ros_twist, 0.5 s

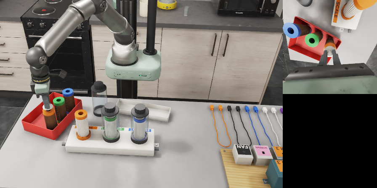R 597 -270 161, 0 0 -100, 97 26 0, 16. Base. Camera 1514 161 911, -81 -3 -59, -5 100 2

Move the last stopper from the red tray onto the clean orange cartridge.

twist: {linear: {x: 0.042, y: 0.112, z: 0.083}, angular: {x: 0.00, y: 0.00, z: 0.59}}
gripper: {position: 0.000}
cmd_vel: {linear: {x: 0.000, y: 0.000}, angular: {z: 0.000}}
